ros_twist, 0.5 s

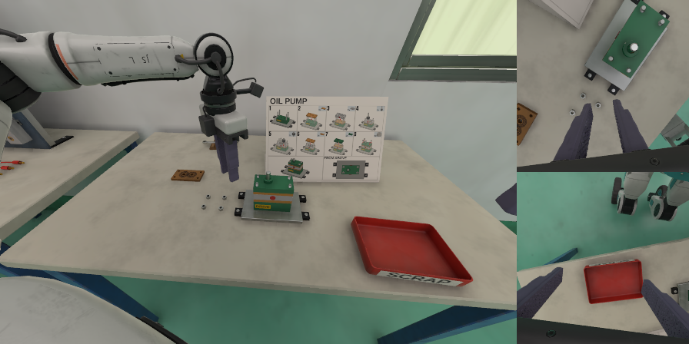R 400 -259 273, 0 1 -100, 0 100 1, 128. L 448 250 144, 1 -1 -100, -49 -87 0, 34. Base. Head 24 38. Camera 149 35 429, 72 32 -62, 40 -92 0

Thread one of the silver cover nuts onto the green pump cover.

right_twist: {linear: {x: 0.000, y: 0.000, z: 0.000}, angular: {x: 0.00, y: 0.00, z: 0.00}}
right_gripper: {position: 0.128}
left_twist: {linear: {x: -0.071, y: 0.148, z: -0.153}, angular: {x: 0.00, y: -0.01, z: 1.27}}
left_gripper: {position: 0.025}
cmd_vel: {linear: {x: 0.000, y: 0.000}, angular: {z: 0.000}}
head: {pan: 0.00, tilt: 0.00}
